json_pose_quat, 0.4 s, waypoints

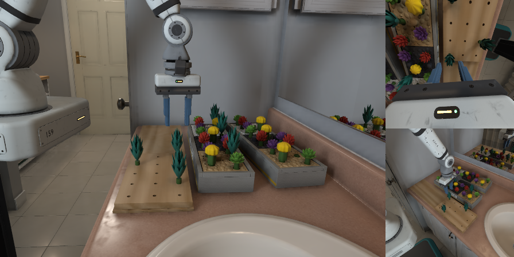R 476 43 122, 0 0 -100, -95 -30 0, 41. Base. Camera 577 -630 302, -8 96 -28, 100 9 2
{"arm": {"position": [0.476, 0.043, 0.122], "rotation": [0.001, -0.807, 0.590, 0.002], "gripper": 0.041}, "base": [0.000, 0.000, 0.000]}

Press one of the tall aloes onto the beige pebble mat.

{"arm": {"position": [0.476, 0.043, 0.113]}}
